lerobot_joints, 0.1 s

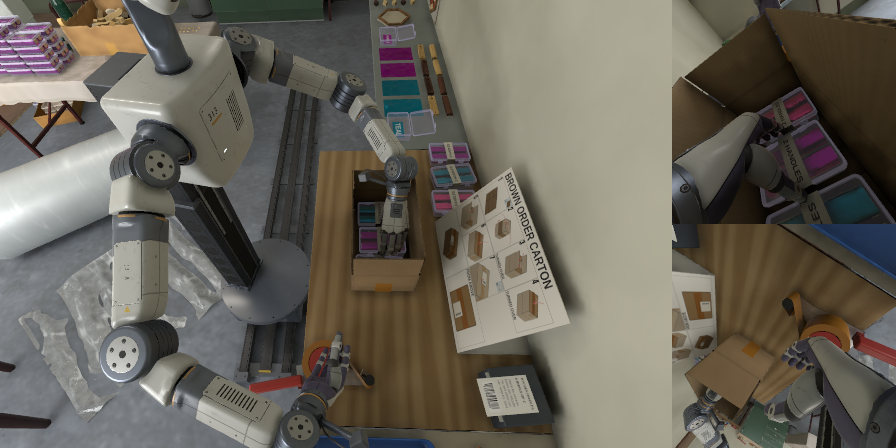R joints 28 62 -28 67 118 -89 74, 504 -394 972, 1 100 -2, 12 -2 -99, 70, tips 15 4 124, 21 89 125, 4 89 125, -12 90 122, -27 89 109. L joints 61 20 -80 74 90 -53 -33, 545 -25 861, -12 -2 -99, -20 98 1, 94, tips 15 8 124, 21 -102 125, 4 -101 126, -13 -102 122, -27 -97 106. Torso joints 760. Base. Camera 571 -569 1719, -18 54 -82, 97 24 -5
{"right_j1.pos": 28.1, "right_j2.pos": 62.0, "right_j3.pos": -27.6, "right_j4.pos": 66.6, "right_j5.pos": 118.3, "right_j6.pos": -88.5, "right_j7.pos": 74.2, "right_grip.pos": 73, "right_thumb_x.pos": 15.2, "right_thumb_y.pos": 3.8, "right_thumb_z.pos": 124.4, "right_index_x.pos": 21.3, "right_index_y.pos": 89.1, "right_index_z.pos": 125.3, "right_middle_x.pos": 3.9, "right_middle_y.pos": 88.9, "right_middle_z.pos": 125.5, "right_ring_x.pos": -12.4, "right_ring_y.pos": 89.8, "right_ring_z.pos": 121.6, "right_little_x.pos": -27.1, "right_little_y.pos": 89.2, "right_little_z.pos": 109.1, "left_j1.pos": 61.0, "left_j2.pos": 20.3, "left_j3.pos": -79.8, "left_j4.pos": 73.6, "left_j5.pos": 89.9, "left_j6.pos": -53.1, "left_j7.pos": -33.5, "left_grip.pos": 98, "left_thumb_x.pos": 15.2, "left_thumb_y.pos": 7.9, "left_thumb_z.pos": 124.3, "left_index_x.pos": 20.9, "left_index_y.pos": -102.2, "left_index_z.pos": 125.4, "left_middle_x.pos": 4.4, "left_middle_y.pos": -101.0, "left_middle_z.pos": 126.1, "left_ring_x.pos": -13.2, "left_ring_y.pos": -101.8, "left_ring_z.pos": 121.8, "left_little_x.pos": -27.0, "left_little_y.pos": -97.1, "left_little_z.pos": 106.0, "t1.pos": 760.4, "forward.pos": 0.0, "left.pos": 0.0, "turn_left.pos": 0.0}

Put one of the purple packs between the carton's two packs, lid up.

{"right_j1.pos": 28.2, "right_j2.pos": 61.9, "right_j3.pos": -27.6, "right_j4.pos": 66.5, "right_j5.pos": 118.3, "right_j6.pos": -88.6, "right_j7.pos": 74.2, "right_grip.pos": 73, "right_thumb_x.pos": 15.2, "right_thumb_y.pos": 3.6, "right_thumb_z.pos": 124.4, "right_index_x.pos": 21.3, "right_index_y.pos": 89.1, "right_index_z.pos": 125.3, "right_middle_x.pos": 4.0, "right_middle_y.pos": 88.9, "right_middle_z.pos": 125.5, "right_ring_x.pos": -12.4, "right_ring_y.pos": 90.0, "right_ring_z.pos": 121.6, "right_little_x.pos": -27.7, "right_little_y.pos": 91.7, "right_little_z.pos": 108.0, "left_j1.pos": 61.5, "left_j2.pos": 20.5, "left_j3.pos": -79.7, "left_j4.pos": 74.2, "left_j5.pos": 89.9, "left_j6.pos": -53.5, "left_j7.pos": -32.8, "left_grip.pos": 100, "left_thumb_x.pos": 15.3, "left_thumb_y.pos": 7.8, "left_thumb_z.pos": 124.4, "left_index_x.pos": 20.8, "left_index_y.pos": -102.4, "left_index_z.pos": 125.5, "left_middle_x.pos": 4.5, "left_middle_y.pos": -104.5, "left_middle_z.pos": 126.2, "left_ring_x.pos": -13.1, "left_ring_y.pos": -101.6, "left_ring_z.pos": 121.8, "left_little_x.pos": -27.2, "left_little_y.pos": -98.6, "left_little_z.pos": 105.8, "t1.pos": 760.4, "forward.pos": -0.2, "left.pos": -0.1, "turn_left.pos": 0.0}
